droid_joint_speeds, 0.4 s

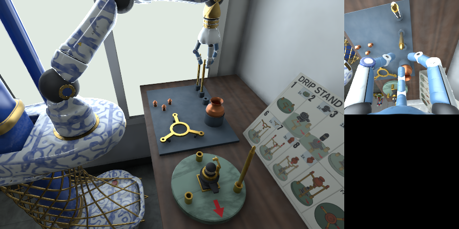R joints -36 45 -40 62 27 82 40, 606 156 212, 0 0 -100, 78 -63 0, 33, tips 0 -24 146, 21 12 147, -22 12 147. Torso joints 496. Base. Camera 311 -586 574, 14 75 -64, 98 -19 -1

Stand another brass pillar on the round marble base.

[-0.04, 0.14, 0.06, -0.13, 0.02, -0.01, 0.09, 0.77, 0.000, 0.000, 0.000, 0.000, 0.000, 0.000, 0.000, 0.000, 0.000, 0.000, 0.000, 0.000, 0.000]
